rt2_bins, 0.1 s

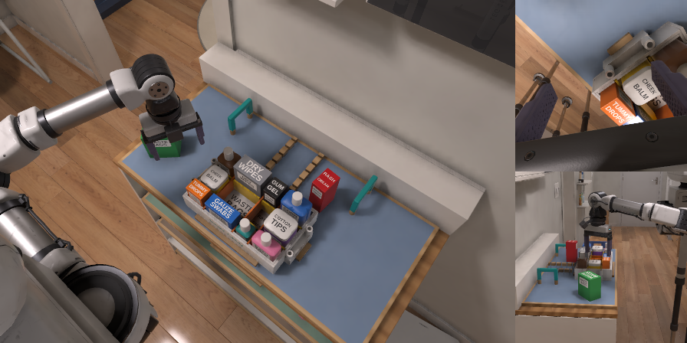R 577 224 173, -1 -1 -100, 89 -46 0, 99. Base. Camera 319 -255 908, 38 34 -86, 64 -77 -3

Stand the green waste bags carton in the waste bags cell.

0 133 148 123 127 128 112 26 128 128 128
